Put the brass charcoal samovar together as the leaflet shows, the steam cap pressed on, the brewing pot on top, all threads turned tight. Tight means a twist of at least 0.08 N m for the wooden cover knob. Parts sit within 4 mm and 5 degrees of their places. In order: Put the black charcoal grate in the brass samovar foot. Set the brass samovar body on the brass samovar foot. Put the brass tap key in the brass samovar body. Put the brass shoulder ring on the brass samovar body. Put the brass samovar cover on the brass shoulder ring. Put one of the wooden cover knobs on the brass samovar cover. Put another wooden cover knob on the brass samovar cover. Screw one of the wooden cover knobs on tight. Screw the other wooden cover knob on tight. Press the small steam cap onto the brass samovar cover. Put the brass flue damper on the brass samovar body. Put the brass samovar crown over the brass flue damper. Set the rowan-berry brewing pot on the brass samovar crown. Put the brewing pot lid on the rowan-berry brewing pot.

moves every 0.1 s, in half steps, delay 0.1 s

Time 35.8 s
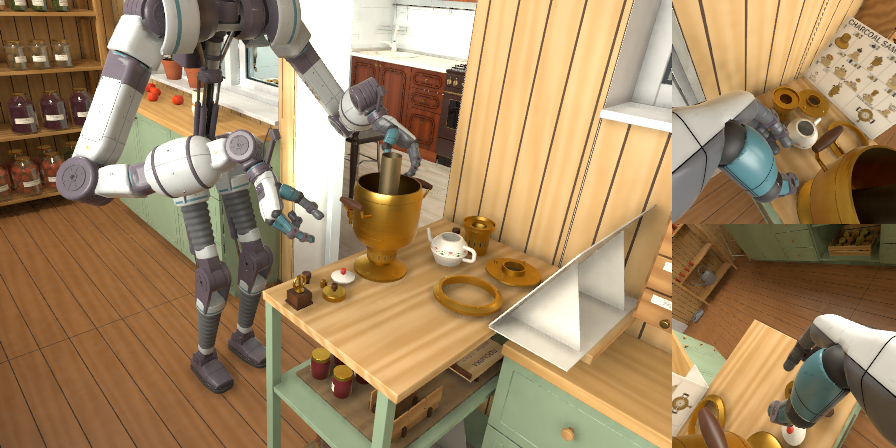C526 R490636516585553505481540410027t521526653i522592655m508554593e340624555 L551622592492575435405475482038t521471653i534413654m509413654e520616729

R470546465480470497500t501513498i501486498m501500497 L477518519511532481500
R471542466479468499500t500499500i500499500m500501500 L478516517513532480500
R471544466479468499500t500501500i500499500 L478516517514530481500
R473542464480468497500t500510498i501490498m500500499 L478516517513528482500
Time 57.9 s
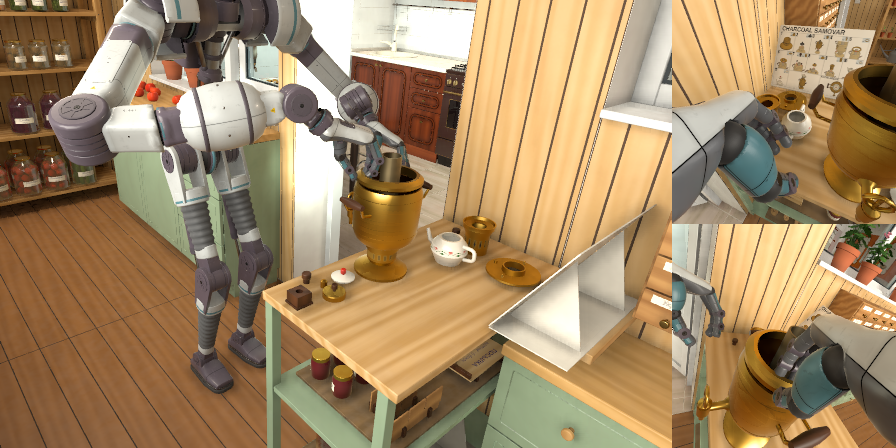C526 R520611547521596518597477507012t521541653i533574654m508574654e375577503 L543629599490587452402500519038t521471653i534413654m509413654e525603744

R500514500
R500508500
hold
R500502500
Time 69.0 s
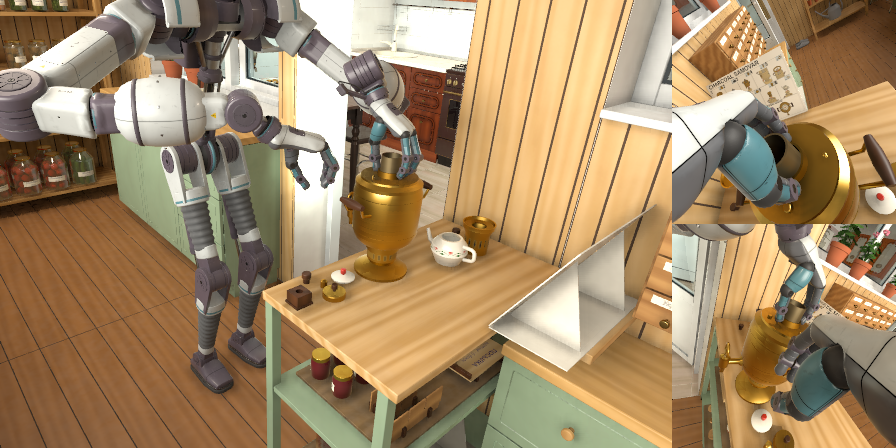C526 R492613538521596518597477507025t522535654i533581655m509581655e343565504 L540606549497600496418500557056t521481653i535405654m509405654e550592670

Lt500499500i500499500m500499500
Lt500500499i500499500m500499500
Lt500504500i500495500m500495500
Lt500508500i499490500m500490500
Lt501508500m500488500
Lt501504500i499496500m499489500
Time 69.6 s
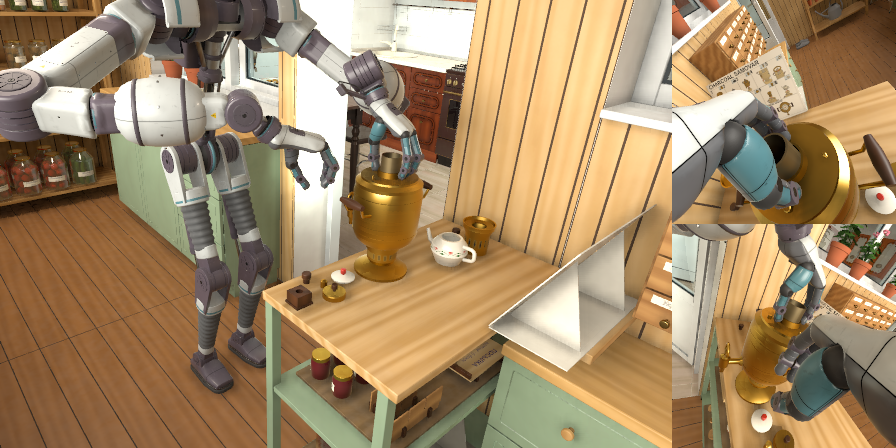C526 R492613538521596518597477507025t522535654i533581655m509581655e343565504 L540606549497600496418500557069t521487653i534397655m509397654e550592670

hold
Li500501500
L500496500t500499501m500499501
L500486500m500501501
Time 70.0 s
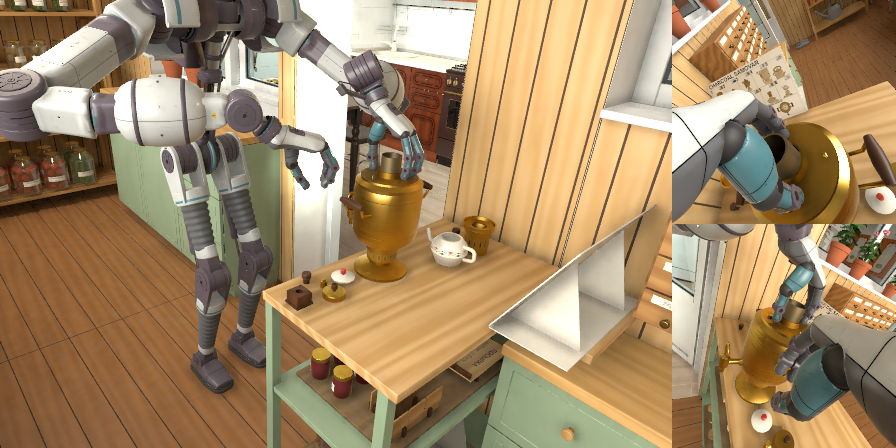C526 R492613538521596518597477507025t522535654i533581655m509581655e343565504 L540606549497600496418500557077t521489653i534395655m509389654e550592670

L500468500t500499500m500504500
L500448500m500506500
L500434500
L500426500m501503500e516464474
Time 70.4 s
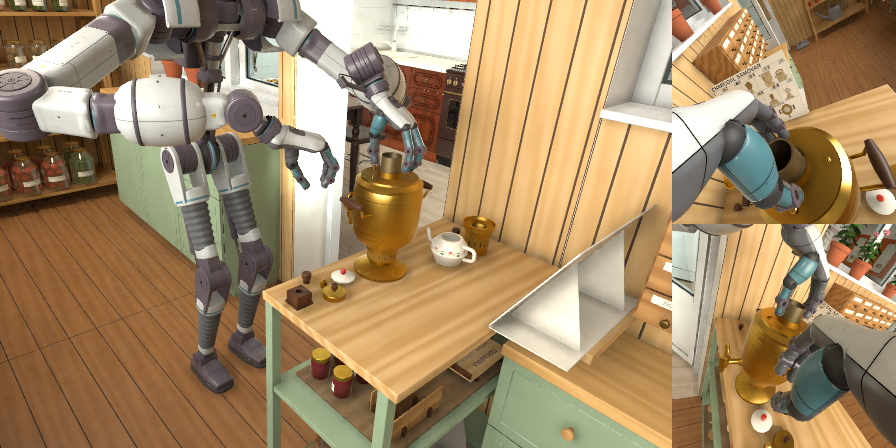C526 R492613538521596518597477507025t522535654i533581655m509581655e343565504 L540598549497600496418500557074t521488653i534395655m509393654e552588667

L500442500
L500470500
Lm500501500
hold
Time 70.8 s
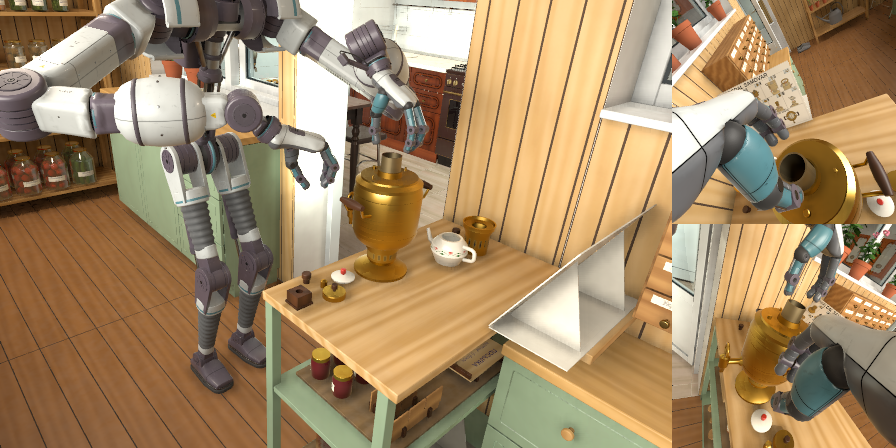C526 R492613538521596518597477507025t522535654i533581655m509581655e343566504 L540589549497600496418500557073t521488653i534396655m509395654e553584664

hold
hold
R498516496501504503500t500499500i500501500m500501500 L507504511500498500500t500498500i500502500m500502500
R498534492502510504500t500496500i500504500m500505500 L516510528497496501500t500495500i500505500m500505500
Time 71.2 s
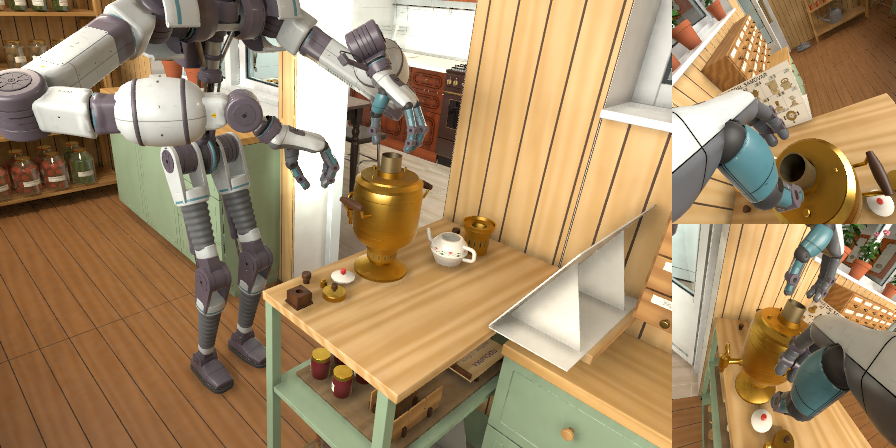C526 R491614537521596518597478506025t522535654i533581655m509581655e343566504 L540589549497600496418500557072t521488653i534396655m509396654e553584665

R496564484505516508500t500492500i500508500m500508500 L530522554496492502500t500495500i500505500
R495586478508522510500t500490500i500510500m500510500 L544530574495488501500t500495500i500505500m500505500
R492604474511526513500t500490500i500509500m500509500e499534513 L553534586495486501500t500496500i500505500m500505500e505512611
R492608471511530513500e502538515 L554536592495486501500t500496500i500505500m500505500e502506619
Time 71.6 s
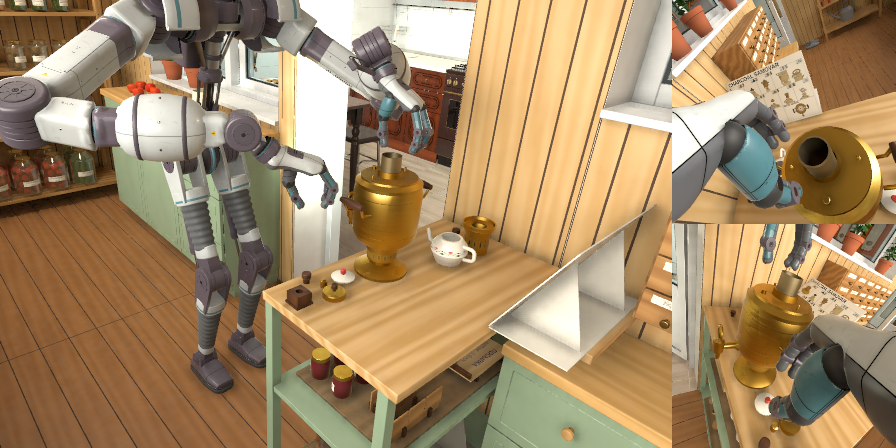C526 R490631533517596521598485491046t521525654i533591655m509591655e343572507 L548595563497600493414501551060t522482653i534402655m509402655e554588682

R492610471509530512500e505542519 L553538589493486503500t500496500e495502619
R491612473509528512500 L554544584495486504500
R492606471509528512500 L556548577493486503500t500488499i499506500m500506499
R492600471509526512500 L557558568493486503500t500499500i500501500m499500500
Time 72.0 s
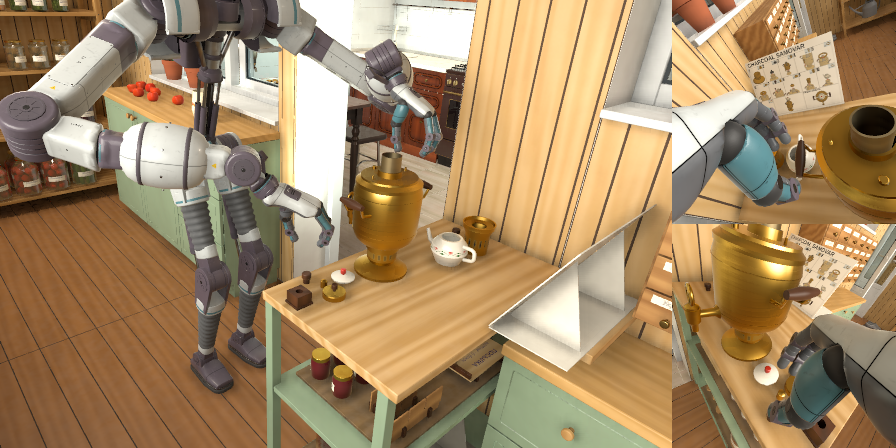C526 R488653528513596526595495470051t521522654i533594655m509594655e344581511 L560603581496599488409501541050t522477653i533407655m509407654e552588706

R494578480505520510500 L557566556495486501500i500499500m500499500
R496550488501514505500 L560570548495486501500e482498571
R499522495 L561580538493486503500
R499508497499502502500 L561586530493486503500
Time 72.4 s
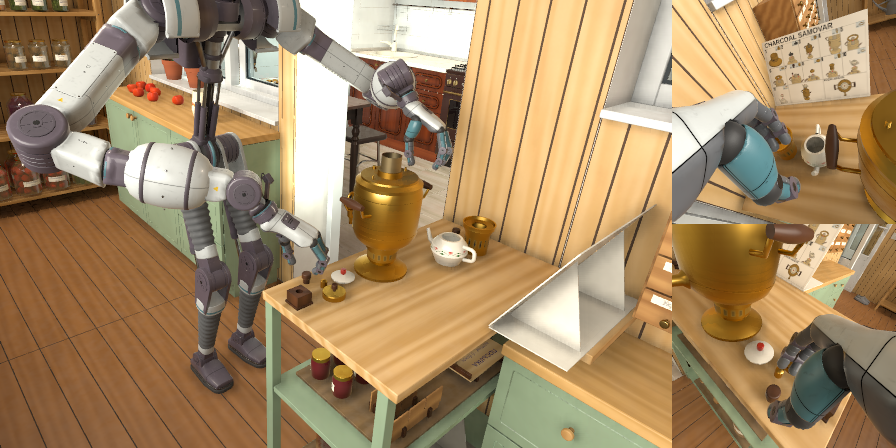C526 R487665525511596527592501460052t521522654i533594655m509594655e345587513 L572618591495598483405501532051t522477653i534406655m509406654e548589722

L562588526495486501500
L563590524493486500500
L561592523493486500500e478516524
L560592525493486500500e480516518
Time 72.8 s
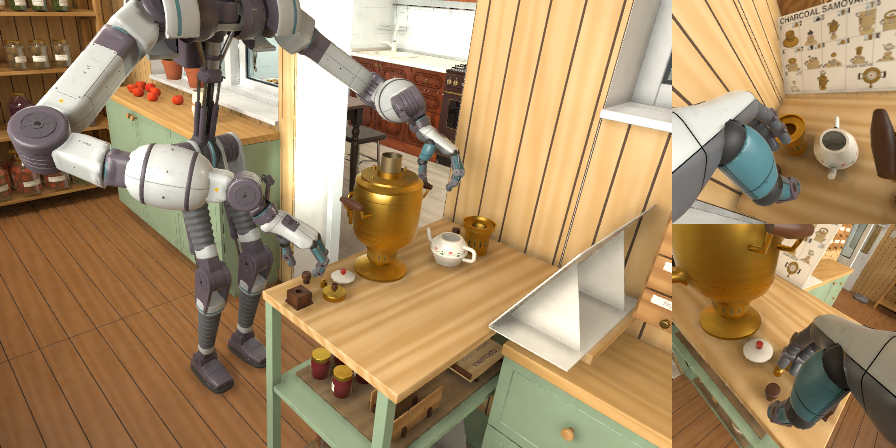C526 R487665524510596527591501460052t521522654i533594655m509594655e345587513 L585637596495598478403500523052t522478653i534406655m509406654e544592728

L561590523493486500500e481518512
L561592523492486502500
L559586522493486500500
L556580520495486501500
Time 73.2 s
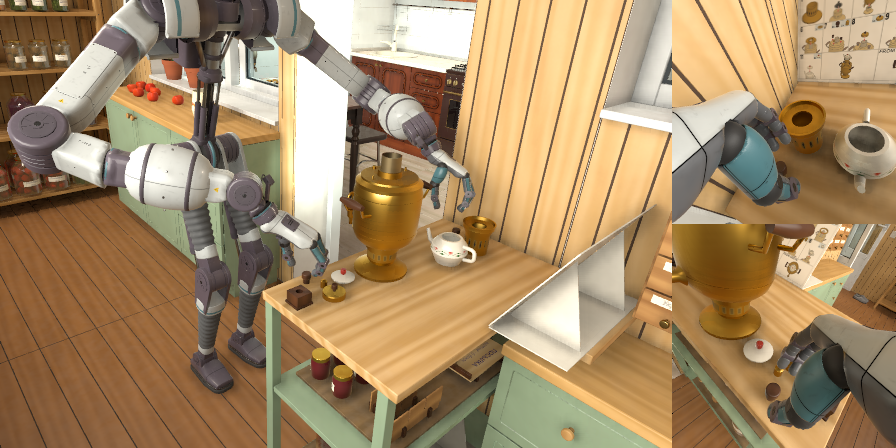C526 R487665525510596527591501460052t521522654i533594655m509594655e345587513 L598655600496596473401499513052t522478653i534406655m509406654e540596729

L542562516496490500500
L525540508496494500500
L512516503498496499500
hold
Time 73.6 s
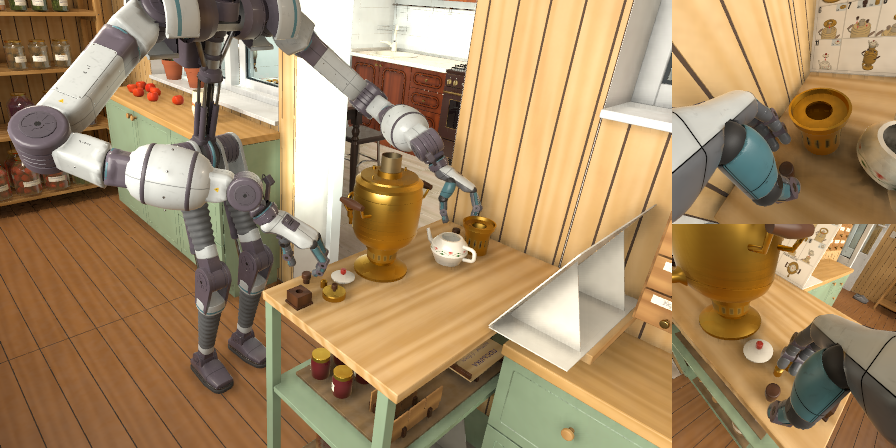C526 R487665525510596527591501460052t521522654i533594655m509594655e345587513 L604665603496596471400499508052t522478653i534406655m509406654e538600728

L500500500
hold
R501504503t500505500i500498500m500498500 L500504500t500499500i500502500m500502500
R501516505t500508500i500495500m500495500 L499522502t500496500i500505500m500505500
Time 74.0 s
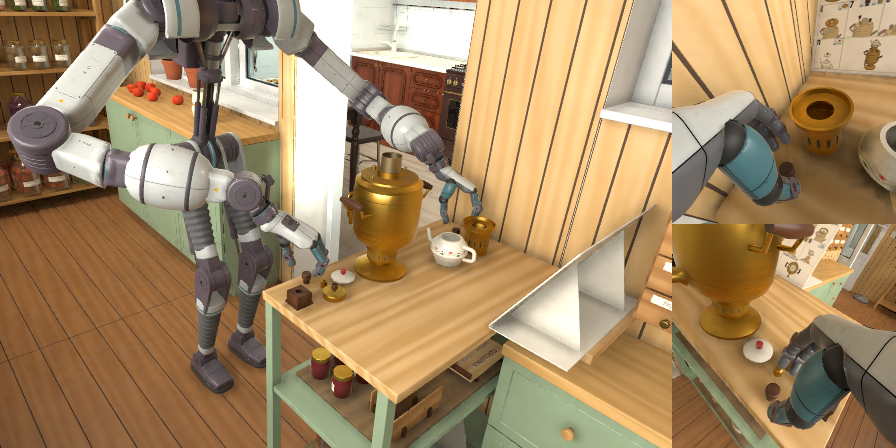C526 R487665525510596527591501460051t521522654i533593655m509594655e345587513 L604665603497596471400499507051t522478653i534406655m509406654e538600728

R504530509m500495500 L500542504501498498500e492512498
R504534512t500506500i500495500m500495500 L498546503t500496500i500505500m500505500e491512495
R504530509501500498500t500505500i500495500m500495500 L500530500t500496500i500505500m500505500
R502520504t500505500i500495500m500495500 L500512500i500505500m500505500
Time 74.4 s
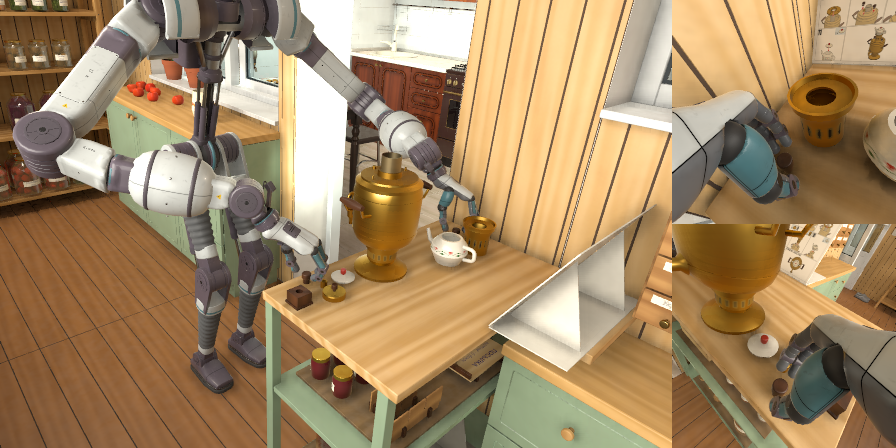C526 R488671527511596527592501460036t522531654i533587655m509587655e347590515 L604672603498596471400500507040t522473653i534412655m509413654e536602727

R500518504t500505500i500495500m500495500 L499506502t499497500i500505500m500505500
Rt500505500i500495500m500495500 Lt499497500i500505500m500505500
Rt500505500i500495500m500495500 Lt500496500i500505500m500505500
Rt500505500i500495500m500495500 Lt500496500i500505500m500505500
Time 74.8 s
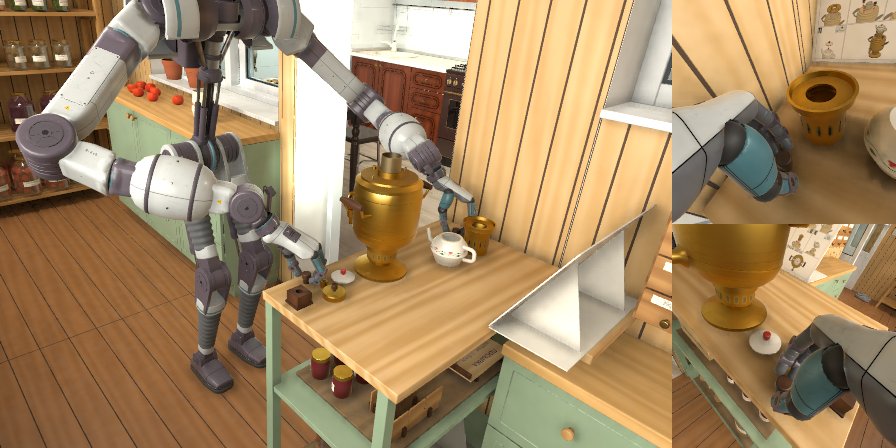C526 R488673527511595528592501460023t522537654i533581655m509581655e347591516 L604673604498596471400500507030t521469653i533419655m509419654e536602727

Rt500505500i500495500m500495500 Lt500496500i500505500m500505500
Rt500503500i500495500m500494500 Lt500496500i500505500m500505500
Rt500502499i500499499m500499499 Lt500496500i500505500m500505500
Rt500507498i500498499m500498499 Lt500496500i500505500m500505500
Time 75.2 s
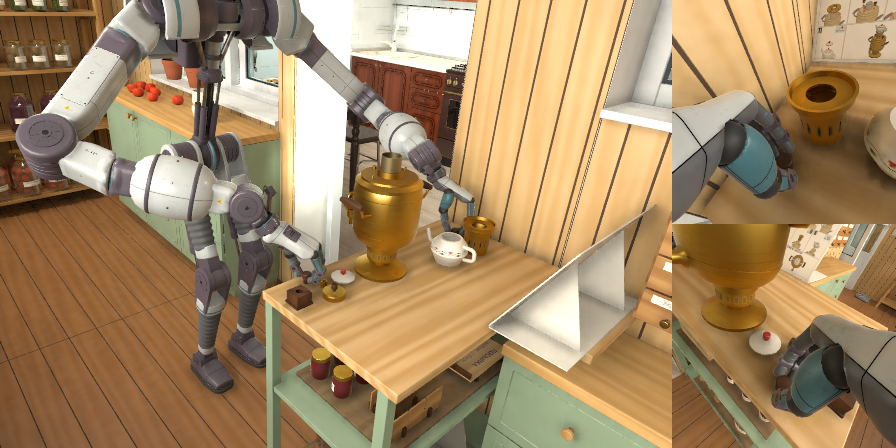C526 R488673527511596527592501460018t522538654i533577655m509577655e347591516 L604673604498596471400500507020t522465653i534425655m509425655e536602727

Rt500511497i500497499m500497498 Lt500501500i500505500m500501500
Rt501513497i499495499m499495498 Lt500497499i500501499m500501499
Rm499494498 Lt500492498i499502498m500502498
R500498500 L500498500t501490498i499501499m500503499
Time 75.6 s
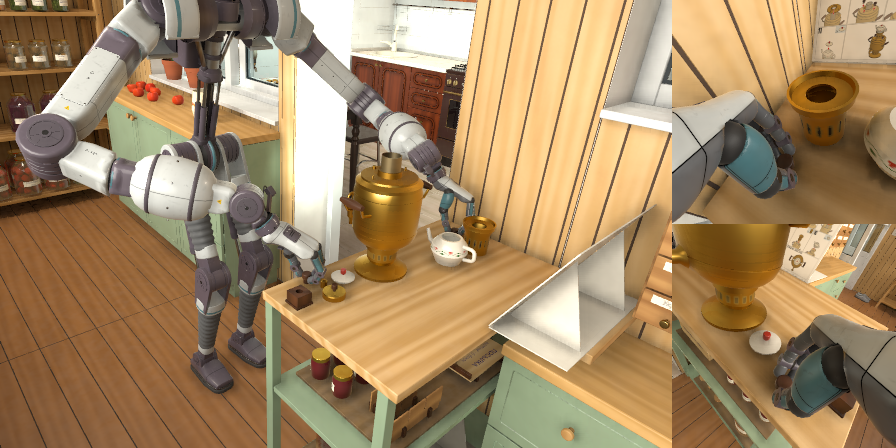C526 R488673527511596527592501460016t522541654i533577655m509578655e347591516 L604673604498596471400500507019t521465653i534426654m509426654e536602727

R500488500 L500488500t501492498i499502499
R500474500 L498474499i500503500
R499452497 L494450494i500504499m499504498
R497434493 L487432490500502500500t500494499
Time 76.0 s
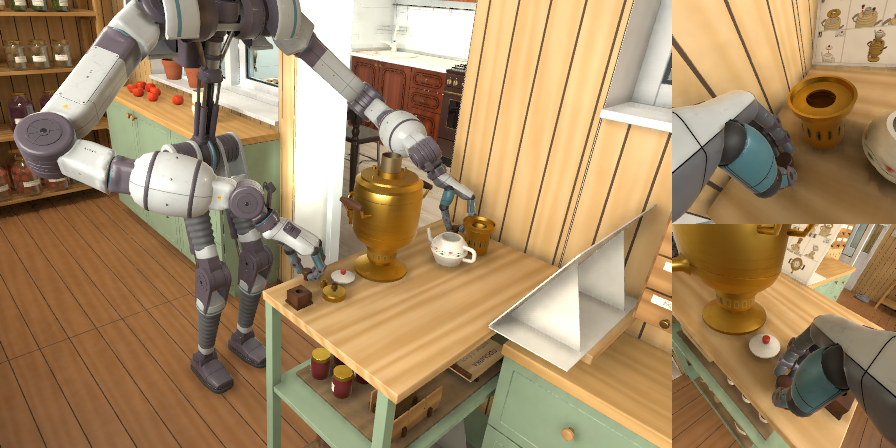C526 R488668527511596527591501460016t522541654i533577655m509578655e346589515 L604668603498596471400500506017t522463653i534426655m509425655e537601728

R496414488500498500500e490452475 L474418477500504500500t500493499i499505499
R493402481500494500500 L462414470t500492498m500504498
R492396479 L456408464502504501500t501490497i499505498m500505498e522482487
R492396479502494501500 L457406462502504501500e525480482
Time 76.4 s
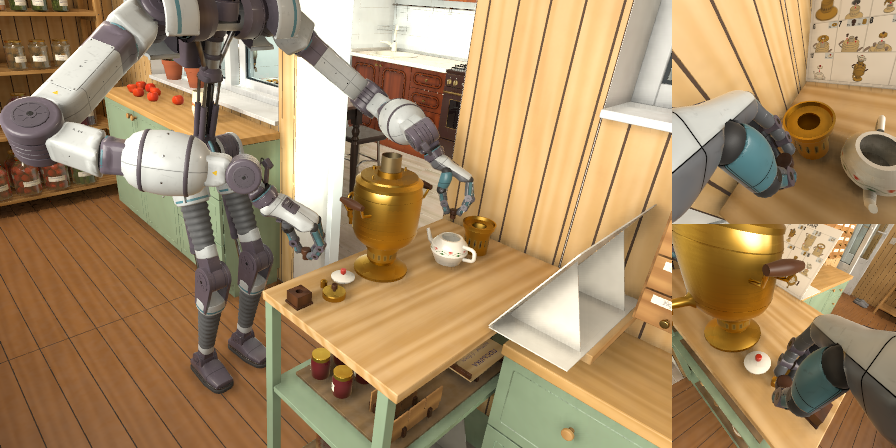C526 R487648524511596527592500462016t522541654i533577655m509578655e343579510 L597650597498596471400500509017t522463653i534427655m509426654e540597727

R495400481502494501500 L457406462502504501500t501491498
R503400483502492501500 L456406461499504502500
R514408492 L456408461499504502500
R524414498500494500500 L456408461502504501500e523488462
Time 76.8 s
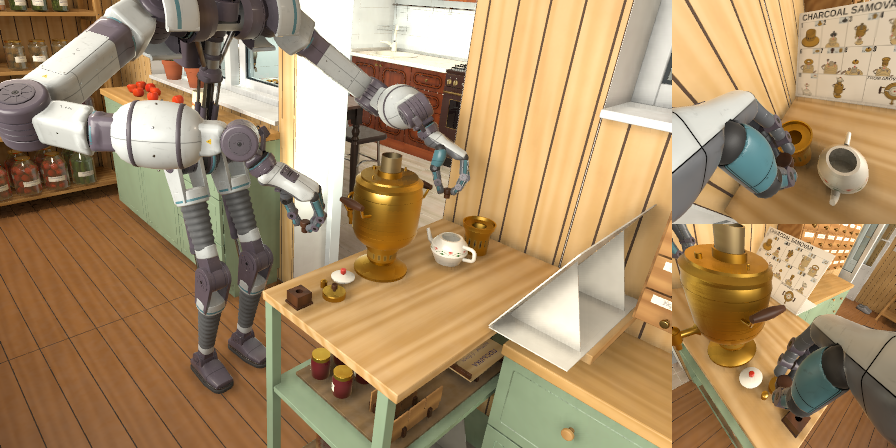C526 R487628520509596528594501466016t522541654i533577655m509578655e343570506 L588630590497596471401500511017t522463653i534427654m509426654e544595722

R536424510500494500500 L456410461502504501500e524486456
R549430516502494501500 L452414456502506501500e521490450
R563440527502494501500 L447426453e518498440
R575444534500494500500 L442432448500504500500e515502434
